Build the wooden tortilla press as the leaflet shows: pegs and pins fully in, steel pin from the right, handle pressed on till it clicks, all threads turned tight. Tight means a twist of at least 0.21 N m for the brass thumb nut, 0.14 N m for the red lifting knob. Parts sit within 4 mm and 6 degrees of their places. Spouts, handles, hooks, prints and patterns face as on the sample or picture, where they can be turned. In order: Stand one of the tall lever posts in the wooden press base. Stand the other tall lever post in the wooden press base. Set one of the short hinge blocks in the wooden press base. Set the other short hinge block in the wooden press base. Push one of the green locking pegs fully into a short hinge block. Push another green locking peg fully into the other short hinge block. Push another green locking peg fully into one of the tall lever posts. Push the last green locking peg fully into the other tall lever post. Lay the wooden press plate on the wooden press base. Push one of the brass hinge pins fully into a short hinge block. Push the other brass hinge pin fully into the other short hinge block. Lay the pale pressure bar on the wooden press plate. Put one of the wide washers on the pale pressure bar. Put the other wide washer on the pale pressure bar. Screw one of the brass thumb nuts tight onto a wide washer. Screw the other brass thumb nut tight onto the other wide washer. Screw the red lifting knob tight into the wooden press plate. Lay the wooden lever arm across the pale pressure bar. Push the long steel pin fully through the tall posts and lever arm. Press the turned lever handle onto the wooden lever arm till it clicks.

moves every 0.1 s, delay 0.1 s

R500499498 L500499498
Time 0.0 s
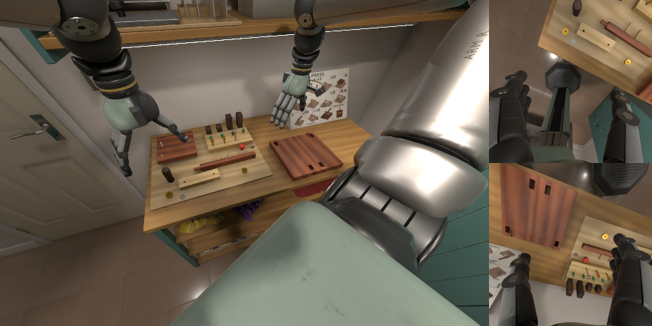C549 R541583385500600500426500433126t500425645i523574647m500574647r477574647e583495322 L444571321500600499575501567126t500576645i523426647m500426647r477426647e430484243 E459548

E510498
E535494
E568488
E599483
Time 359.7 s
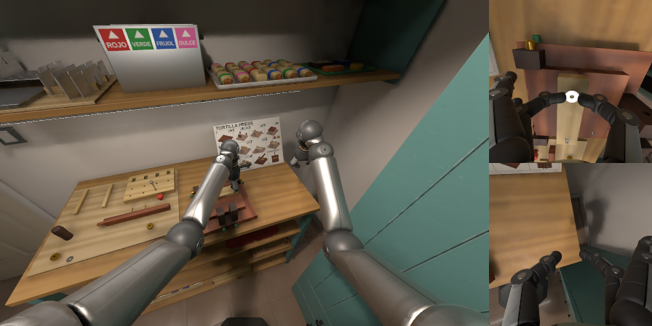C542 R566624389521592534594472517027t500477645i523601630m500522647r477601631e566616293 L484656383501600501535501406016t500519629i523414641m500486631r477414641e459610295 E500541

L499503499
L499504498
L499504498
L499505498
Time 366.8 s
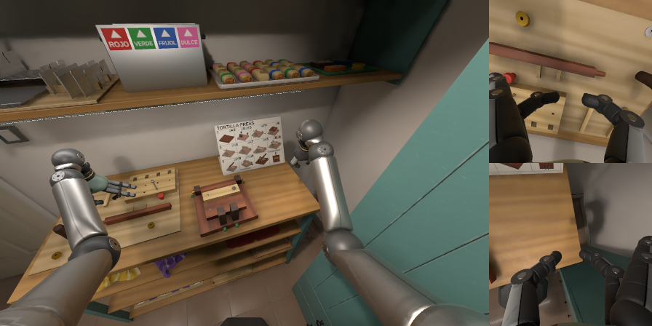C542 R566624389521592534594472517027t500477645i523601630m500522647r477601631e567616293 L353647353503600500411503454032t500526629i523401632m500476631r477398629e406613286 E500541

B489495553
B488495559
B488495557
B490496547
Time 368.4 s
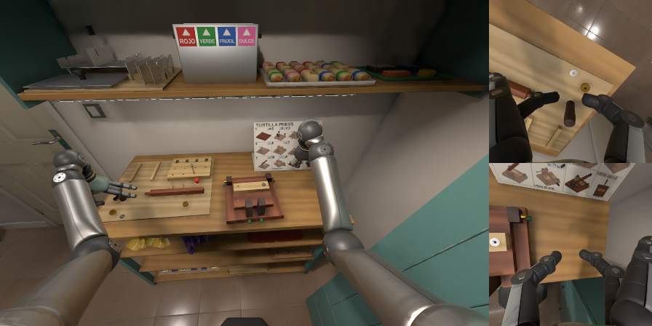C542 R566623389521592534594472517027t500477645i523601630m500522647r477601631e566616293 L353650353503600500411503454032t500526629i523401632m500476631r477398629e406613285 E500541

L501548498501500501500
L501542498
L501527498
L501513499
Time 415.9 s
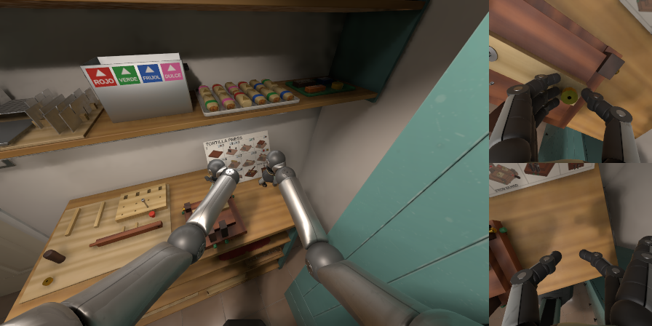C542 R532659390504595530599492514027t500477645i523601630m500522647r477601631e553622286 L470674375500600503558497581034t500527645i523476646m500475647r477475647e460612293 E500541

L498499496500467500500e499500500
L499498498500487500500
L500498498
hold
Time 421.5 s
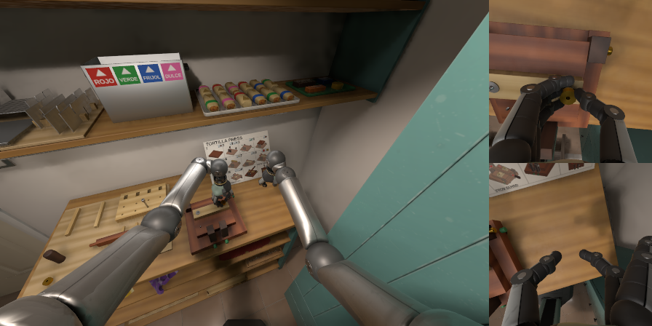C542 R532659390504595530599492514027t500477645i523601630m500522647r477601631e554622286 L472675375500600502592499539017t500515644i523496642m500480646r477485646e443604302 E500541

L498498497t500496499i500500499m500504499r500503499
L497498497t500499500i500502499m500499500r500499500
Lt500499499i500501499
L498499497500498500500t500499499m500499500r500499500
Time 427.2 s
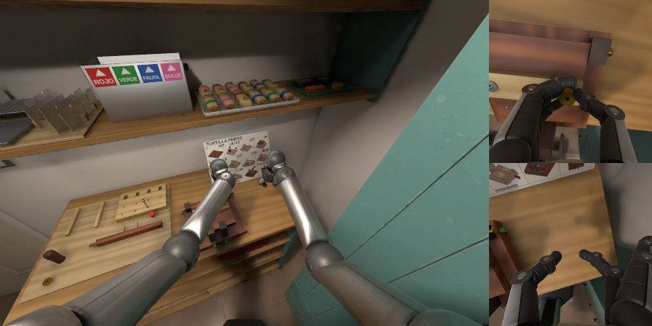C542 R532659389504595530599492514027t500477645i523601630m500522647r477601631e554623286 L472675376499600502595500532015t500512642i523500640m500480646r477483646e456617289 E500541

L503498496500555500500
L502498496500556501500
L501498495500557501500
L500498495500556500500
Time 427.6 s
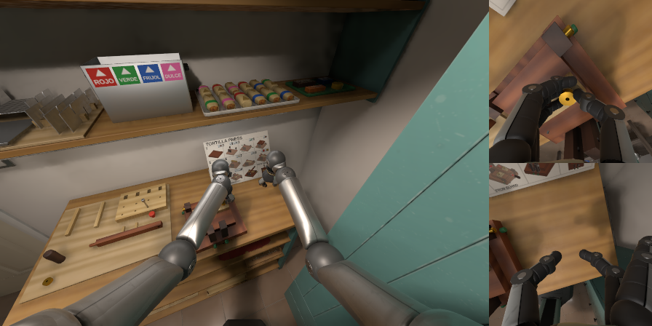C542 R532659389504595530599492514027t500477645i523601630m500522647r477601631e553623286 L473675375499600502588502452015t500512642i523500640m500480646r477483646e454621286 E500541

L500498495500555500500
L499498495500556500500
L498498495499556500500
L497498495499557501500
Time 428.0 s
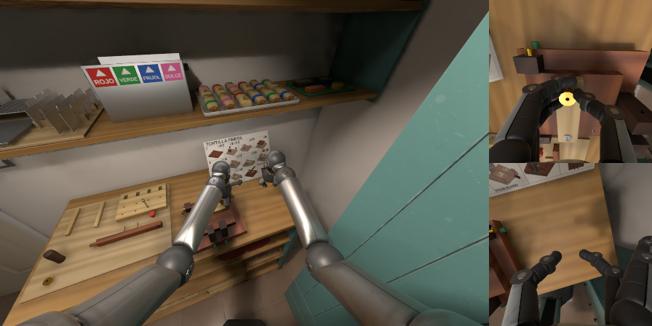C542 R532659390504595530599492514027t500477645i523601630m500522647r477601631e553622287 L474675373499600503524503403015t500512642i523500640m500480647r477483646e453623283 E500541

L497498496500556501500
L496498497499556500500t500474485
L496498498499556501500
L496498498500556501500
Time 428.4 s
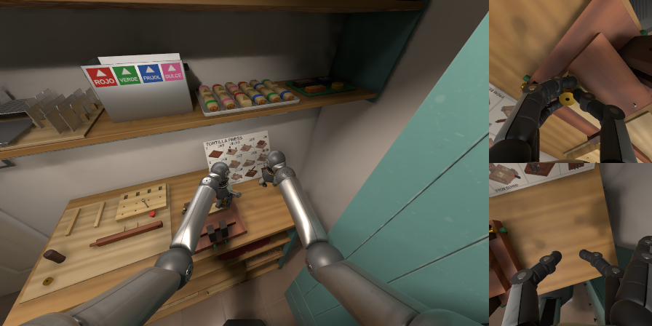C542 R532659390504595530599492514027t500477645i523601630m500522647r477601631e554622287 L473675371500600502444502417015t500512642i523500640m500480646r477483646e452624283 E500541

L496498499500555501500
L496498500499557501500
L497498501499556501500
L497498502499556501500
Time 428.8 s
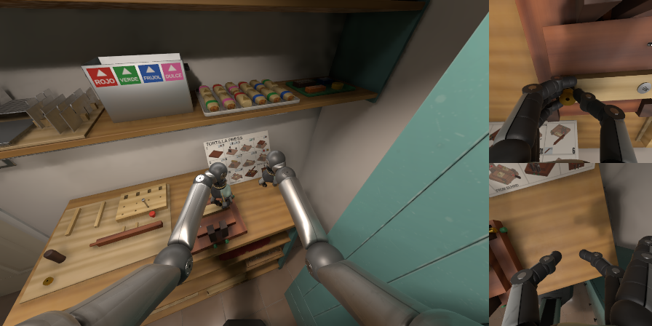C542 R532659390504595530599492514027t500477645i523601630m500522647r477601631e554622287 L471675371499600503401500486015t500512642i523500640m500480646r477483646e452622285 E500541

L498498502500556501500e492482522
L499497502500555501500
L499497503499556502500
L500497503499557502500e491484515
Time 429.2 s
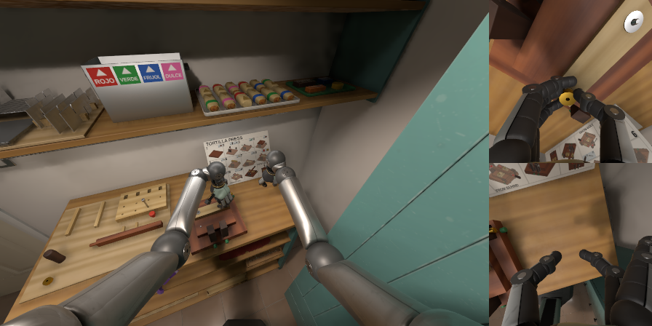C542 R532659390504595530599492514027t500477645i523601630m500522647r477601631e554622287 L470675372500600503422498563015t500513642i523500640m500480646r477483645e449616292 E500541

L501497502500556501500e494490509
L502497502500555501500e494492508
L502498502500556501500e495492508
L503498501500554501500e496493506
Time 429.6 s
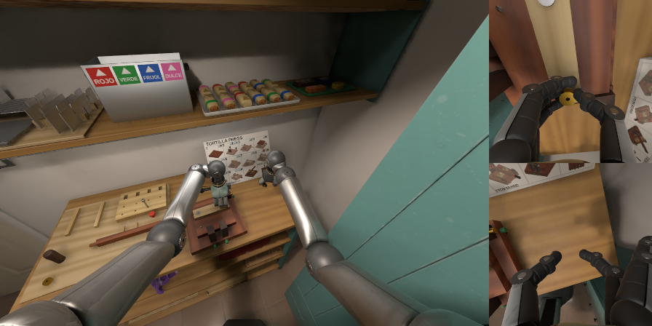C542 R532659389504595530599492514027t500477645i523601630m500522647r477601631e554622286 L470675374500600502494498600015t500513642i523500640m500480646r477483645e447611296 E500541

L502497500500543501500
L502497499501532501500t500474486m500524490r500520492
L501498499501525500500
L501497499500524500500
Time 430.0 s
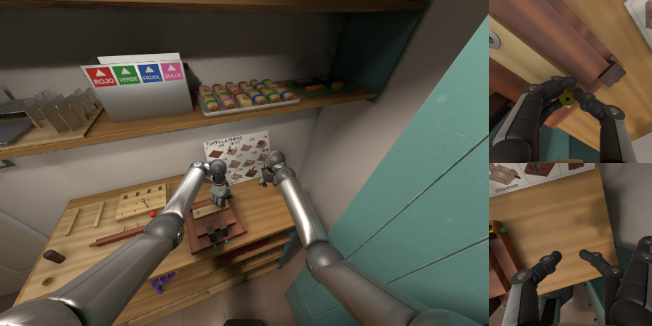C542 R532659389504595530599492514027t500477645i523601630m500522647r477601631e554622286 L470675375499600502556498583015t500513642i523500640m500480646r477483645e445608299 E500541

L501497498500523500500e497492506
L502498499501524500500
L502498498501524500500
L501497498500522501500
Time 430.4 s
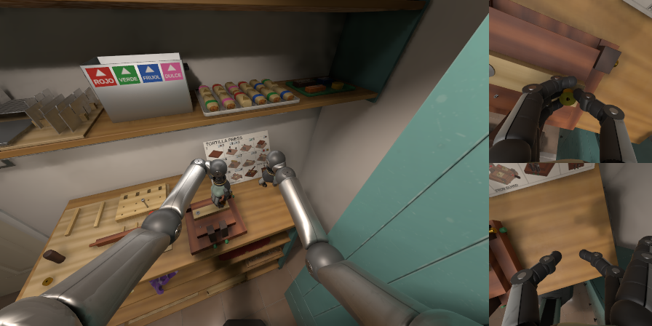C542 R532659389504595530599492514027t500477645i523601630m500522647r477601631e554623286 L471675375500600503582499558015t500513643i523500640m500480646r477483646e443605301 E500541

L500498498500514500500
hold
hold
L498498497t500480490m500519493r500515494
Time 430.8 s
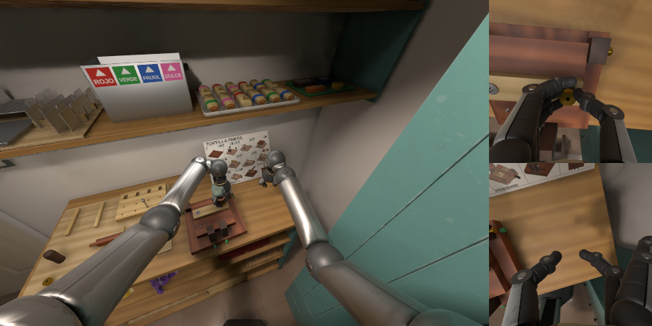C542 R532659389504595530599492514027t500477645i523601630m500522647r477601631e554623286 L471675375500600503592499539015t500513643i523500640m500481646r477483646e442603303 E500541

L497498497t500493497m500507498r500505498
L497498497t500500499m500499500r500499500
Lt500500499i500499500
Lt500500499i500498500m500499500r500499500
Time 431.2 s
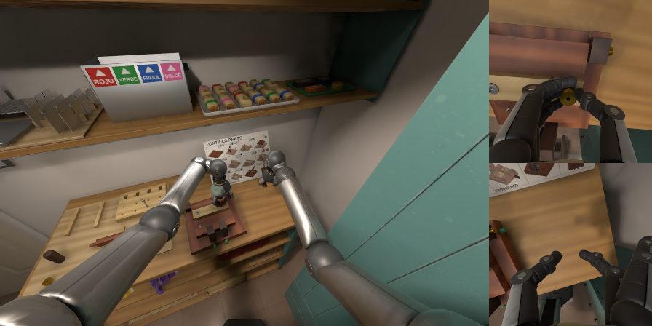C542 R532659389504595530599492514027t500477645i523601630m500522647r477601631e553623286 L471675375500600503592499539017t500515644i523500640m500480647r477482646e442604302 E500541

L499498497500498500500m500499500r500499500
L498498497500488500500t500501500i500496501m500497500r500497500
L498499496500476500500t500506500i500488503m500493500r500493500
L499499496500462499500t500509501i500482505m500494500e508513490
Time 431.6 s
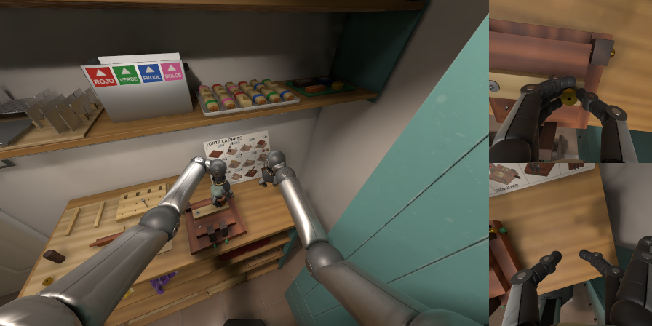C542 R532659389504595530599492514027t500477645i523601630m500522647r477601631e554623286 L471675375500600503589499546021t500517644i523498640m500479647r477481646e442604302 E500541

L499499495501450499500t500510501i500483505m500497500r500496501e514524480
L498499493500444499500t500506501i500488504m500501500e515526478
L498498493500443499500t500502501i500493502e511519482
L500499494500443499500i500496501
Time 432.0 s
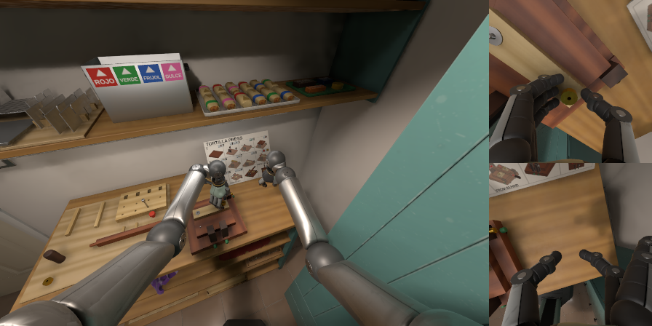C542 R532659389504595530599492514027t500477645i523601630m500522647r477601631e554623286 L470675374500600503540498592035t500526645i523480646m500474647r477475647e447613295 E500541

L501499495501444499500
L501499495501444500500
L502499495501444499500i500499500
L503499496500444499500
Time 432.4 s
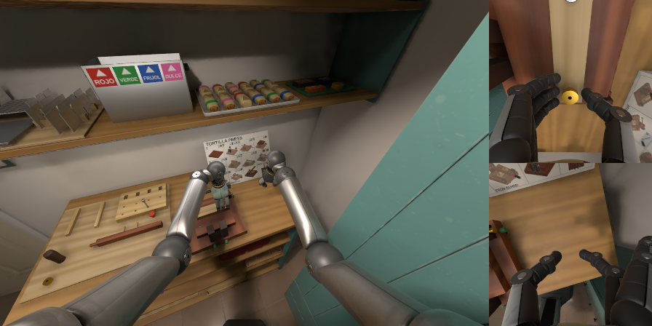C542 R532659390504595530599492514027t500477645i523601630m500522647r477601631e554622286 L470675372500600502457498590034t500526645i523476646m500475647r477475647e451620288 E500541

L503499497500444499500
L504499498501444499500
L504500498501444499500
L504499499500443499500
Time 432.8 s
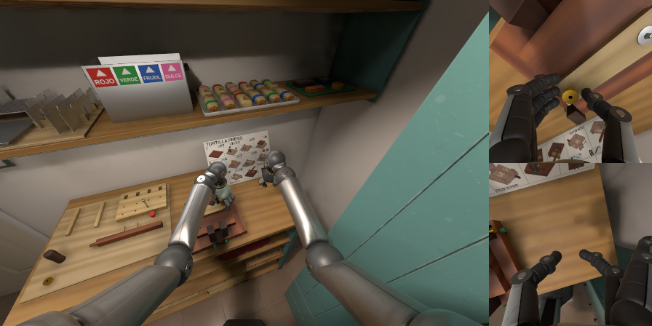C542 R532659390504595530599492514027t500477645i523601630m500522647r477601631e554622287 L471675371500600502404499528034t500526645i523475646m500475647r477475647e452623283 E500541

L503498500500444499500
L503499500501445499500
L503500501501444499500
L502499502500444499500
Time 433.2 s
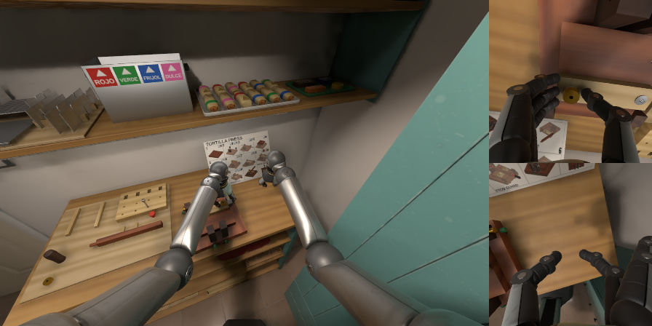C542 R532659390504595530599492514027t500477645i523601630m500522647r477601631e554622287 L473675372500600503415501447034t500526645i523475646m500475647r477475647e452624282 E500541

L502498502500444499500
L501498503500444499500
L500499503501444499500
L499499502501444499500
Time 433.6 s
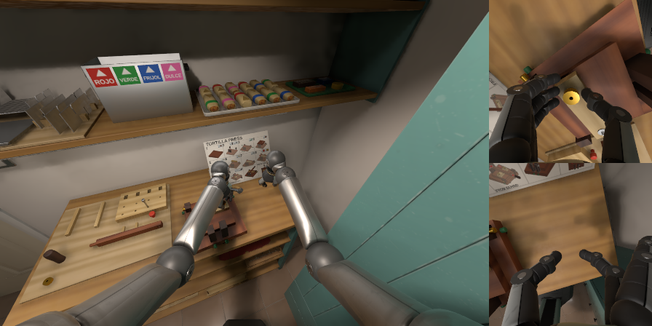C542 R532659390504595530599492514027t500477645i523601630m500522647r477601631e554622287 L473675373500600502483502401034t500526645i523475646m500475647r477475647e453623284 E500541

L499499502500448499500
L499498501500467500500
hold
L499499499
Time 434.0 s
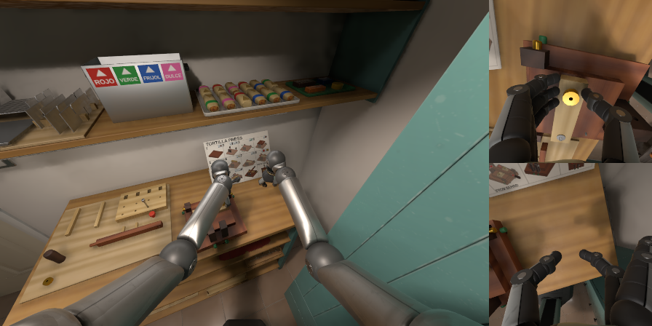C542 R532659390504595530599492514027t500477645i523601630m500522647r477601631e554622287 L473675375500600503551502414034t500526645i523475646m500475647r477475647e455620287 E500541

hold
Lt500497500i500502500m500502500r500502500
L501499497t500494500i500505500m500505500r500506500
L502499495t500491500i500508500m500509500r500509500
Lt500492500i500510500m500511500r500511500
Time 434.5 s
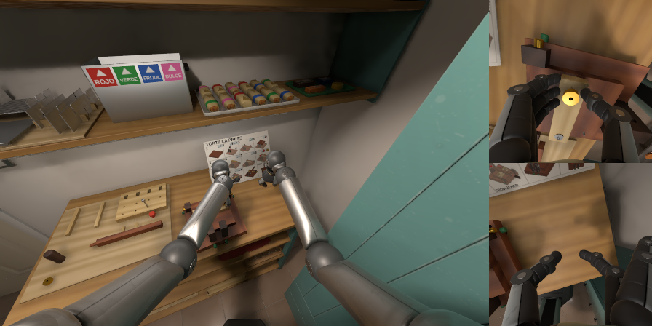C542 R532659390504595530599492514027t500477645i523601630m500522647r477601631e554622286 L473675374500600503552502415030t500524645i523477646m500477647r477477647e455620287 E500541

Li500505500m500505500r500506500
Lt500494499i500505500m500500499r500500499
L500499497500502500500t500492497i500503499m500506498r500505498
L500499496500512500500t500480490i500509496m500514495r500513495
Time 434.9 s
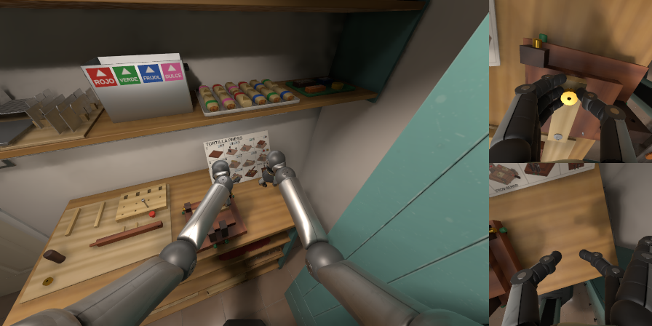C542 R532659390504595530599492514027t500477645i523601630m500522647r477601631e554622286 L474675374500600503552503414019t500518645i523485647m500482647r477483647e455621286 E500541

L500499496500523500500t500470482i500515493m500522492r500521492
L499499496500529500500t500468480i500515493m500524490r500522491
L499499496500530500500m500525490r500522491
L498499497500530501500i500504499
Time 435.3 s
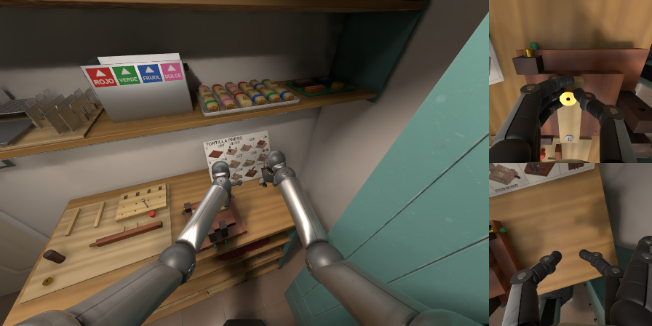C542 R532659389504595530599492514027t500477645i523601630m500522647r477601631e553622286 L474675373500600503526503403014t500513643i523499641m500481647r477483647e454622284 E500541

L498498497499530501500t500471482
L498498497499530500500i500499501
L497499497499531500500
L497499497500530500500t500472484m500524490
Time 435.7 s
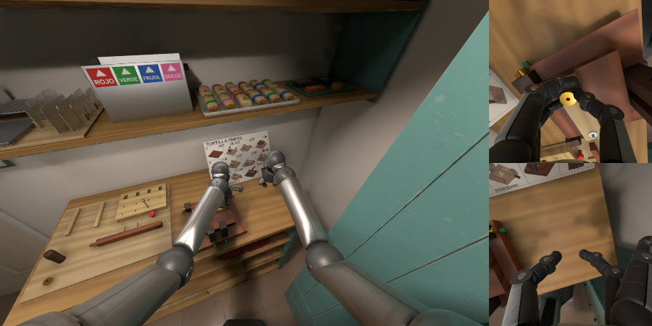C542 R532659390504595530599492514027t500477645i523601630m500522647r477601631e553622287 L474675372500600503481503402014t500513643i523502640m500481647r477483647e453624283 E500541

L497499498500530500500t500476486i500497501m500522491r500520492
L497499498499530501500t500473484i500499500m500524490r500521491
L497499498499530501500
L497499498499530500500
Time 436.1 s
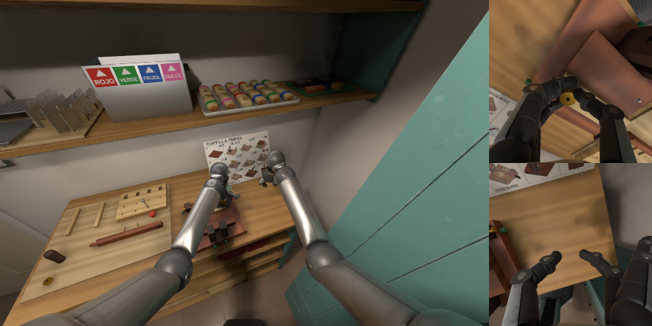C542 R532659390504595530599492514027t500477645i523601630m500522647r477601631e553622287 L473675371500600503440502420014t500513643i523500640m500481647r477483647e452625282 E500541

L497498499500530500500t500472484i500501500r500522491
L497498499500530501500
L497499500500530501500
L497498500499530501500
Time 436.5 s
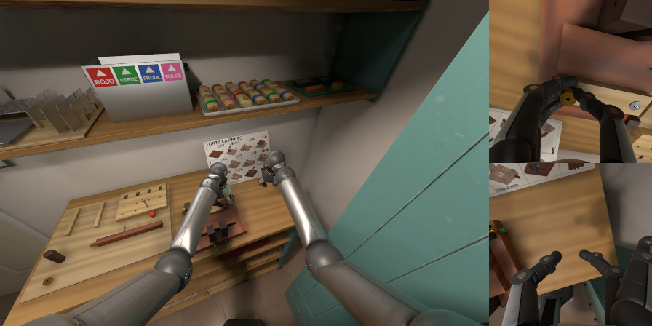C542 R532659390504595530599492514027t500477645i523601630m500522647r477601631e553622287 L472675371500600503411501454014t500513643i523501640m500481647r477484647e452625281 E500541

L498498501499529501500
L498498502500522501500t500476486i500499500m500521491
L499498501500514500500t500477487m500519492r500521491
L499498501500511500500t500479488i500497501m500518493r500520492
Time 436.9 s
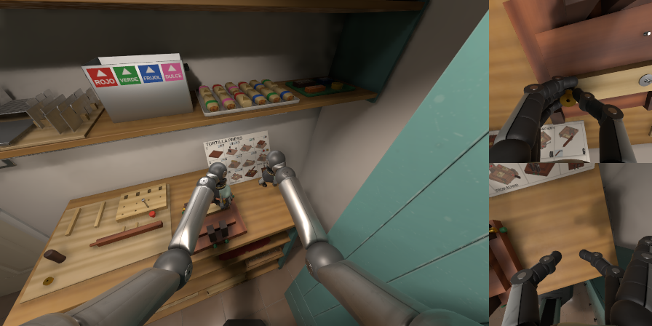C542 R532659390504595530599492514027t500477645i523601630m500522647r477601631e554622287 L471675371499600502400500492010t500512643i523501640m500484646r477483647e452624282 E500541

L499498501500510500500t500479489
L500498501500510500500t500480489
L500498501500510500500
L500498501500510501500m500517493
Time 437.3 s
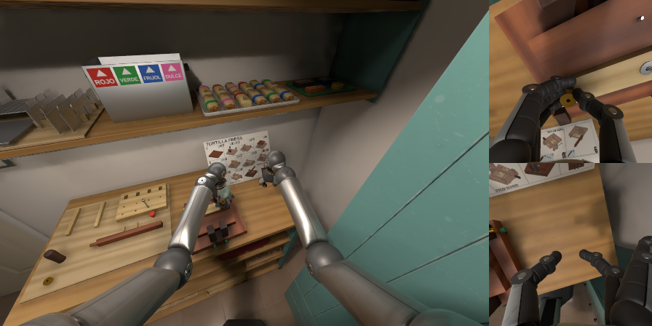C542 R532659390504595530599492514027t500477645i523601630m500522647r477601631e554622287 L470675371500600502400500507010t500512643i523499641m500484646r477483647e452624283 E500541

L500498501500510501500
L500499499500498500500
hold
hold
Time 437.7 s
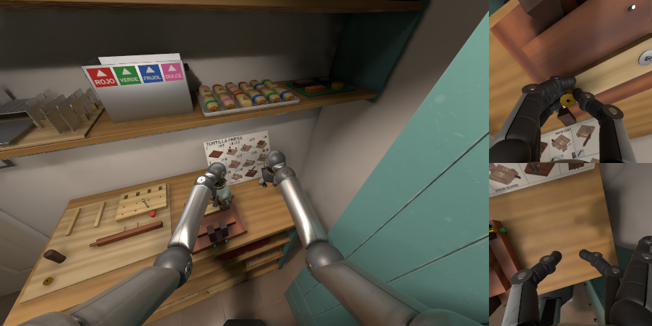C542 R532659390504595530599492514027t500477645i523601630m500522647r477601631e554622287 L470676371500600502401500515010t500512643i523499641m500485646r477483647e452624283 E500541

hold
hold
L500499499500503500500
L500499500500505500500
L499499500500506500500
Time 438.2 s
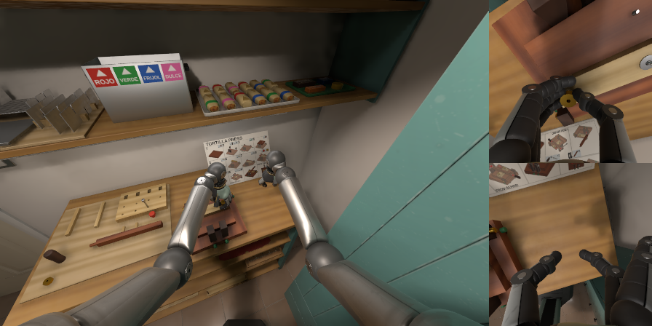C542 R532659390504595530599492514027t500477645i523601630m500522647r477601631e554622287 L470676371500600502401500514009t500512643i523499641m500485646r477483647e452624283 E500541

L499499499500505500500
Lt500480490r500521491
L500499500500502501500
hold
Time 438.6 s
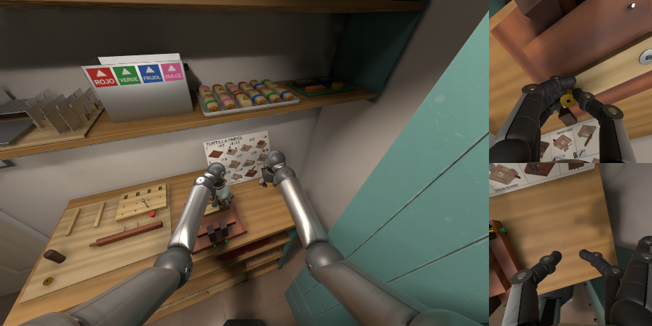C542 R532659390504595530599492514027t500477645i523601630m500522647r477601631e554622287 L470676371501600502402500520009t500512643i523499641m500485646r477483647e452624283 E500541

hold
Lt500485493m500512496r500516494
Lt500495498m500504499r500506498
L500499499t500501500m500499500r500499500
Li500499500
Li500498500
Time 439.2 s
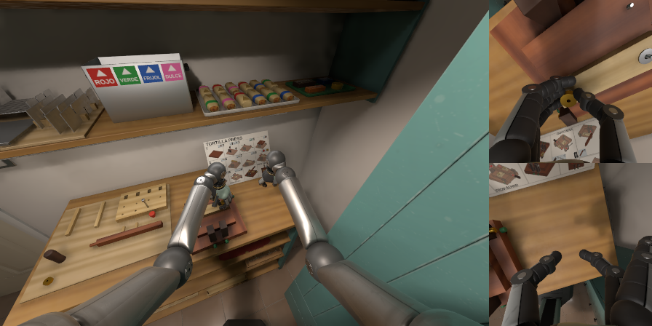C542 R532659390504595530599492514027t500477645i523601630m500522647r477601631e554622287 L470675371500600502402500521013t500513644i523499641m500483647r477481647e452624283 E500541

Lt500501500m500499500r500500499
Lt500503500i500496501m500497500r500498500
Lt500507500i500490502m500495499r500496499
Lt500508501i500487504m500495500
Lt500507501i500488504m500497500
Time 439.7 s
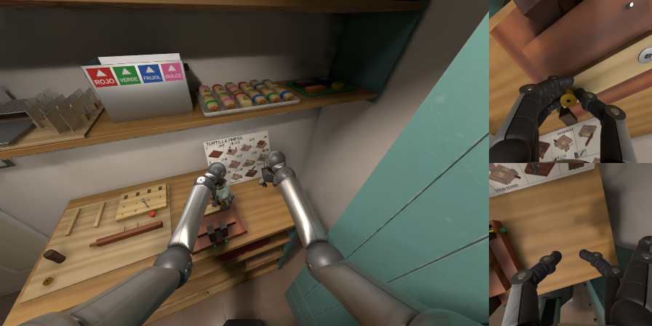C542 R532659390504595530599492514027t500477645i523601630m500522647r477601631e554622287 L470675371500600502402499521019t500517644i523494642m500481646r477479647e452624283 E500541

Lt500504500i500491503m500500501r500501500
Lt500501500i500494502m500501500r500502500
hold
L501499499m500501500
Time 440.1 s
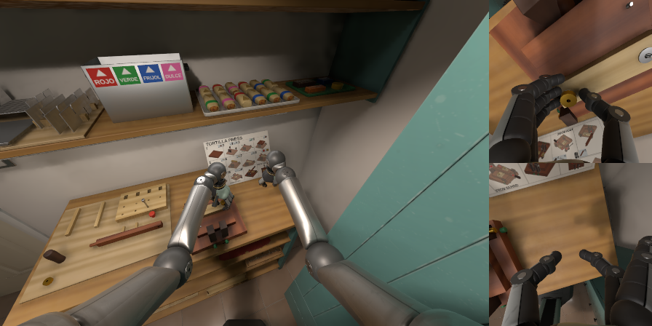C542 R532659390504595530599492514027t500477645i523601630m500522647r477601631e554622287 L470675371500600502402499521027t500523644i523481646m500479647r477478646e452624283 E500541

L501498499t500503500i500496500m500498500r500498500
L501493499t500504500i500495500m500496500r500497500
L500486498t500502500i500497500m500498500r500498500
L496474498503499500500t500504500i500496500m500496500r500496500
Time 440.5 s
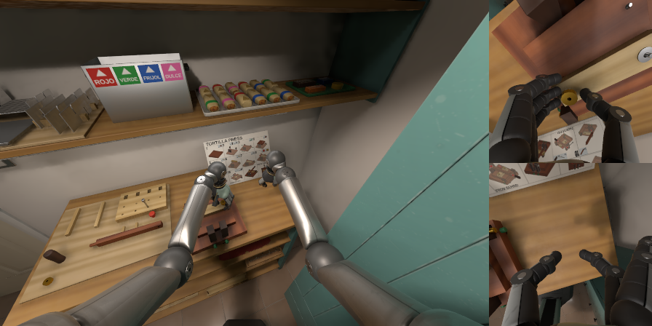C542 R532659390504595530599492514027t500477645i523601630m500522647r477601631e554622286 L471674371500600502402499521031t500525644i523477646m500477647r477477646e452623283 E500541

L490465498505499501500
L475465496504499502500
L460473494503499503500
L447484493503501502500
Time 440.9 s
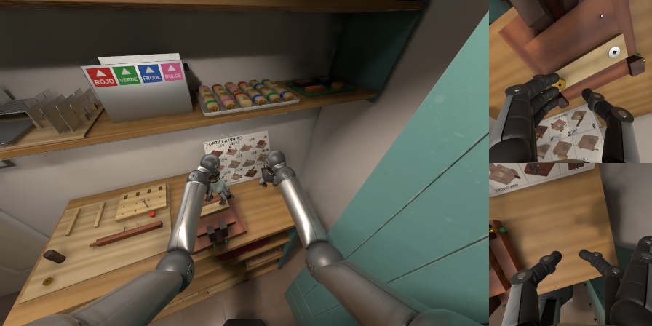C542 R532659390503595530599492514027t500477645i523601630m500522647r477601631e553622287 L463660370498600508402496520036t500528644i523474646m500474647r477474646e453625281 E500541

L439494493505504500500
L436499491507508499500
L435499490509510498500
L436499490509511497500
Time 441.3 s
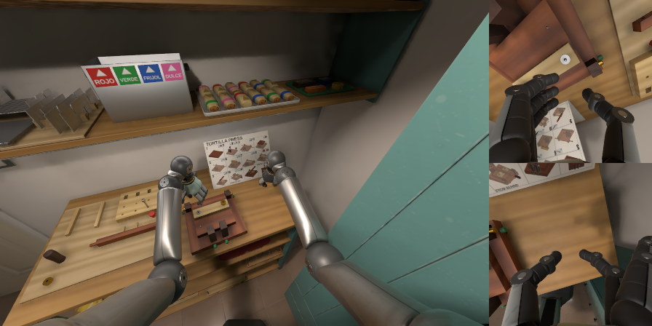C542 R532659390504595530599492514027t500477645i523601630m500522647r477601631e554622286 L437658367499599517404495527037t500528645i523474646m500474647r477473646e449629276 E500541

L437499490507511498500
L437499491502509500500
L437500492496505501500
L437500492491501502500
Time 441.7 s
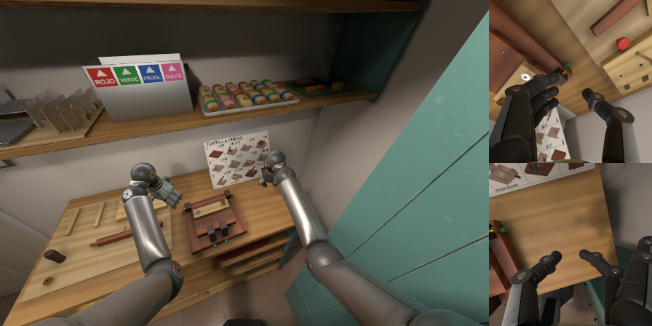C542 R532659390504595530599492514027t500477645i523601630m500522647r477601631e554622287 L409658363505597523408495540037t500528645i523474646m500474647r477473646e446629277 E500541

L438500492488499503500
L441502491486499504500
L448506492487500503500
L463508493492500502500
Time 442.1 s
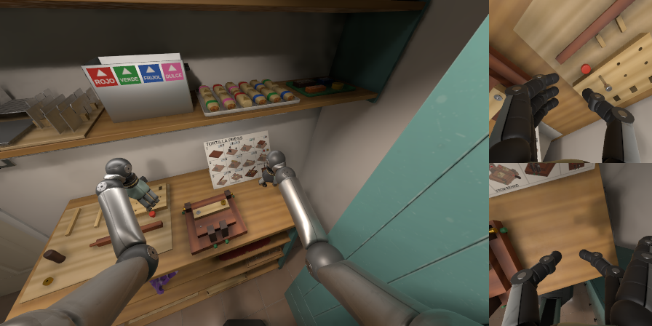C542 R532659390504595530599492514027t500477645i523601630m500522647r477601631e554622287 L383660360501600504409499541037t500528645i523474646m500474647r477473646e429622284 E500541

L478508495497501501500
L492505497
hold
hold
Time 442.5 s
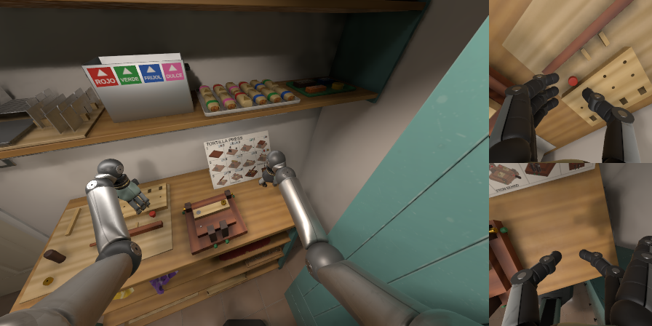C542 R532659390504595530599492514027t500477645i523601630m500522647r477601631e554622287 L375663358500600499409501542037t500528645i523474646m500474647r477473646e418619285 E500541

hold
hold
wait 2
L502498499
hold
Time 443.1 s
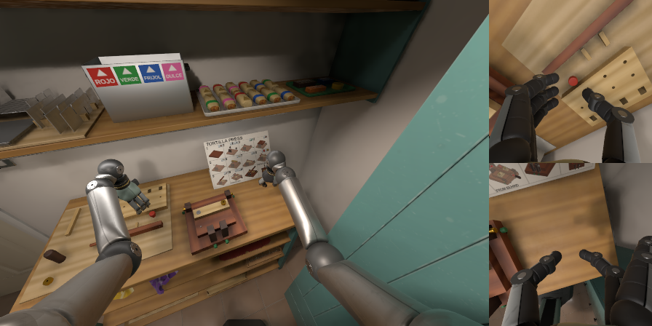C542 R532659390504595530599492514027t500477645i523601630m500522647r477601631e554622287 L374663358500600499409500542037t500528645i523474646m500474647r477473646e418619285 E500541

hold
L502499499
hold
B500502504
B499507516
